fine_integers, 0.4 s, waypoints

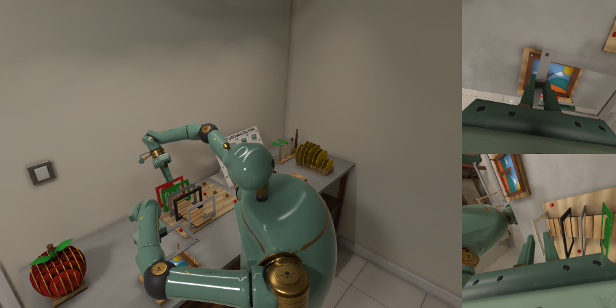R 422 -495 265, -33 43 -84, 48 -69 -54, 18. L 471 -141 160, 6 -11 -99, -80 -59 2, 17. Base. Camera 258 685 952, -10 -89 -44, -99 13 -2
42250,-49550,26548,-24741,-7902,2558,1841,47088,-14132,16024,27357,-13764,1641,1691,0,0,0

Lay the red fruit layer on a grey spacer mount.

43402,-59387,24459,-27477,-9081,1287,1841,48643,-11695,10375,28064,-14150,59,0,0,1,0
